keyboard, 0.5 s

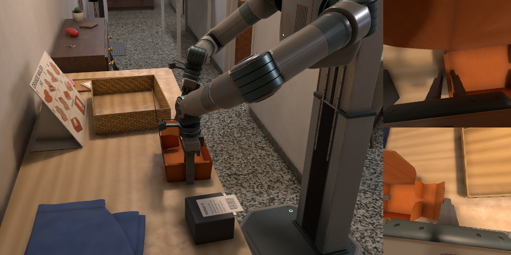R -54 720 1496, -29 91 -28, -6 28 96, 0. L -6 773 1157, 0 100 0, -17 0 98, 27. Base. Camera 788, 0 45 89, 100 0 0

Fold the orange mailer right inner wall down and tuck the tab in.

R> d1 r5 s7 q1 l4 L> s1 z2
